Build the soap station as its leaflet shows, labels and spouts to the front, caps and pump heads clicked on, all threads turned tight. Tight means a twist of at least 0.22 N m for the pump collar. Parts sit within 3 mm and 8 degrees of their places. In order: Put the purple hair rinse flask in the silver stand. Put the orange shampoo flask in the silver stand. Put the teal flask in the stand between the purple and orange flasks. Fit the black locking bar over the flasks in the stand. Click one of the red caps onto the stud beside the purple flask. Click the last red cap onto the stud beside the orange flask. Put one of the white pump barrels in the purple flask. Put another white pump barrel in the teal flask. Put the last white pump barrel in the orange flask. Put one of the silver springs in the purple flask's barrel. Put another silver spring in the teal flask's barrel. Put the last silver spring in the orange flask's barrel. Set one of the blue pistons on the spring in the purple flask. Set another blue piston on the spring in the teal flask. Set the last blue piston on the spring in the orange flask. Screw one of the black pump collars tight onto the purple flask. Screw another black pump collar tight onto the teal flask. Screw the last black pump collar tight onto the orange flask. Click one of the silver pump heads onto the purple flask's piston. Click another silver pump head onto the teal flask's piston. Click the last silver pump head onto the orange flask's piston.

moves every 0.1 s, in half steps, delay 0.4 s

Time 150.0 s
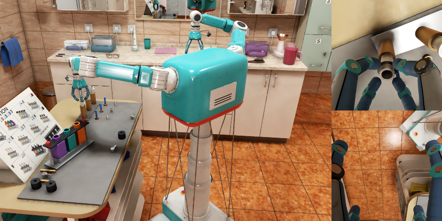C528 R543639722499600499422499437126t500427623i572500623m500572623r428500623e613607725 L375683631500600500470500595026t500520623i520500623m500480623r480500623e409614570

Lt500496498i492500496m500507497r507500497
Lt500489493i482500489m500517490r518500490
L502496499t500482488i473500480m500526482r527500481
L502480499t500481488i472500480m500527482r528500481e501486504
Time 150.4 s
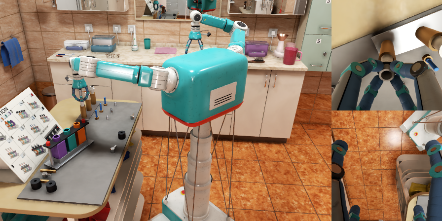C528 R543639722499600499422499437126t500427623i572500623m500572623r428500623e613607725 L375683631500600500470500595018t500515624i515500624m500484624r484500624e409614570

L500456500i473500481r527500481
L500428500m500526483
L502404499
L500384497
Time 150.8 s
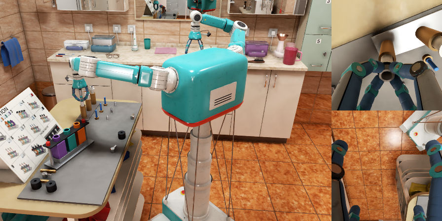C528 R543639722499600499422499437126t500427623i572500623m500572623r428500623e613607725 L375683631500600500470500595015t500514622i513500623m500486622r485500623e409614570

L501378489
L500404453
L498438409
L496466382
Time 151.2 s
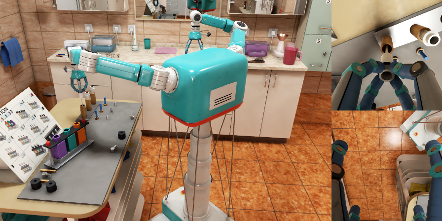C528 R543639722499600499422499437126t500427623i572500623m500572623r428500623e613607725 L375666631500600500470500595014t500514622i513500623m500486622r486500623e410608569

L497480373
L497484370
L497484373
L497486373
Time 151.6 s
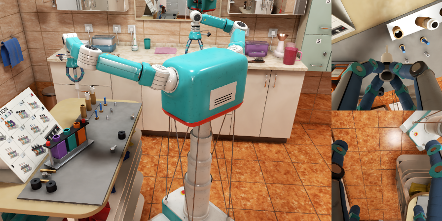C528 R543639722499600499422499437126t500427623i572500623m500572623r428500623e613607725 L374649618500600500470500595014t500514622i513500623m500486622r486500623e412600560

L497486370
L497486370
L497486373
L497486373
